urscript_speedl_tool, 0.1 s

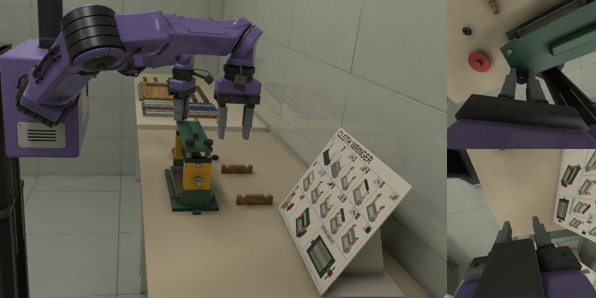R 48 303 1014, 0 100 0, 98 0 19, 46. L -106 398 1477, 0 100 0, -41 0 -91, 24. Base. Camera 605, 3 32 95, 100 -8 0

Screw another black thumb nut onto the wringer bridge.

speedl(in_tool([0.000, 0.000, 0.000, 0.00, 0.00, 0.00]), a=5) # right
rq_move(130) # right
speedl(in_tool([0.000, 0.000, 0.000, 0.00, 0.00, 0.00]), a=5) # left
rq_move(157) # left
set_base([0.000, 0.000, 0.00])
